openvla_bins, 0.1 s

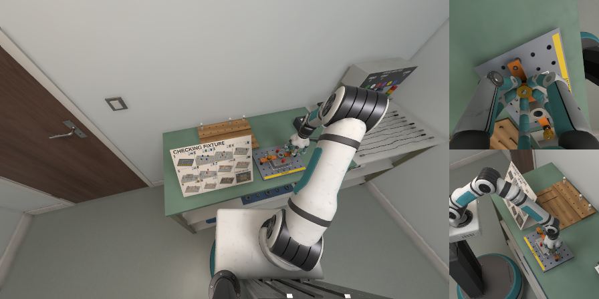R 432 9 944, 0 59 81, -89 37 -27, 28, tips 0 -22 145, 21 -7 145, 14 18 146, -13 18 145, -22 -7 145. Base. Camera 861, 0 -59 -81

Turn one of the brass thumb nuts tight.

128 128 128 129 112 105 45 128 128 128 128 128 128 128 128 128 127 129 128 128 128 128 128 128 128
